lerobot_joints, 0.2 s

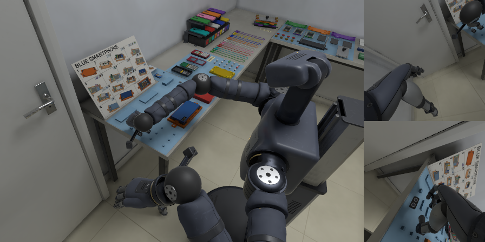R joints 94 -9 -102 60 57 -101 67, 609 13 36, -11 -53 -84, 98 -18 -1, 30, tips 16 16 107, 16 79 108, 6 44 74, -10 40 66, -22 39 59. L joints 84 100 -46 126 96 -87 29, 365 406 219, 0 0 -100, -100 0 0, 96, tips 15 12 123, 21 -106 124, 4 -106 125, -13 -107 122, -28 -104 102. Torso joints 540. Base. Camera 203 635 800, 23 -68 -69, -93 -37 7
{"right_j1.pos": 93.8, "right_j2.pos": -8.9, "right_j3.pos": -102.2, "right_j4.pos": 60.5, "right_j5.pos": 56.5, "right_j6.pos": -101.4, "right_j7.pos": 66.5, "right_grip.pos": 31, "right_thumb_x.pos": 16.2, "right_thumb_y.pos": 16.0, "right_thumb_z.pos": 106.9, "right_index_x.pos": 16.0, "right_index_y.pos": 78.7, "right_index_z.pos": 107.7, "right_middle_x.pos": 6.5, "right_middle_y.pos": 43.7, "right_middle_z.pos": 74.0, "right_ring_x.pos": -10.2, "right_ring_y.pos": 40.4, "right_ring_z.pos": 65.9, "right_little_x.pos": -21.6, "right_little_y.pos": 39.1, "right_little_z.pos": 59.2, "left_j1.pos": 84.3, "left_j2.pos": 100.0, "left_j3.pos": -46.2, "left_j4.pos": 126.5, "left_j5.pos": 96.3, "left_j6.pos": -87.3, "left_j7.pos": 29.1, "left_grip.pos": 100, "left_thumb_x.pos": 15.1, "left_thumb_y.pos": 12.0, "left_thumb_z.pos": 123.1, "left_index_x.pos": 21.1, "left_index_y.pos": -105.7, "left_index_z.pos": 124.2, "left_middle_x.pos": 4.0, "left_middle_y.pos": -106.2, "left_middle_z.pos": 125.3, "left_ring_x.pos": -12.5, "left_ring_y.pos": -106.9, "left_ring_z.pos": 121.5, "left_little_x.pos": -28.1, "left_little_y.pos": -104.4, "left_little_z.pos": 102.2, "t1.pos": 539.6, "forward.pos": 0.0, "left.pos": 0.0, "turn_left.pos": 0.0}

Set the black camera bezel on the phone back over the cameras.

{"right_j1.pos": 89.8, "right_j2.pos": -12.3, "right_j3.pos": -100.7, "right_j4.pos": 54.1, "right_j5.pos": 51.2, "right_j6.pos": -101.0, "right_j7.pos": 63.3, "right_grip.pos": 32, "right_thumb_x.pos": 16.2, "right_thumb_y.pos": 16.3, "right_thumb_z.pos": 106.4, "right_index_x.pos": 16.0, "right_index_y.pos": 78.8, "right_index_z.pos": 107.7, "right_middle_x.pos": 6.5, "right_middle_y.pos": 43.7, "right_middle_z.pos": 74.1, "right_ring_x.pos": -10.2, "right_ring_y.pos": 40.4, "right_ring_z.pos": 66.0, "right_little_x.pos": -21.4, "right_little_y.pos": 39.1, "right_little_z.pos": 59.3, "left_j1.pos": 84.3, "left_j2.pos": 99.9, "left_j3.pos": -46.1, "left_j4.pos": 126.5, "left_j5.pos": 96.3, "left_j6.pos": -87.4, "left_j7.pos": 29.1, "left_grip.pos": 100, "left_thumb_x.pos": 15.1, "left_thumb_y.pos": 12.0, "left_thumb_z.pos": 123.1, "left_index_x.pos": 21.1, "left_index_y.pos": -105.7, "left_index_z.pos": 124.2, "left_middle_x.pos": 4.0, "left_middle_y.pos": -106.2, "left_middle_z.pos": 125.3, "left_ring_x.pos": -12.5, "left_ring_y.pos": -106.9, "left_ring_z.pos": 121.5, "left_little_x.pos": -28.1, "left_little_y.pos": -104.4, "left_little_z.pos": 102.2, "t1.pos": 539.5, "forward.pos": 0.0, "left.pos": 0.0, "turn_left.pos": 0.0}
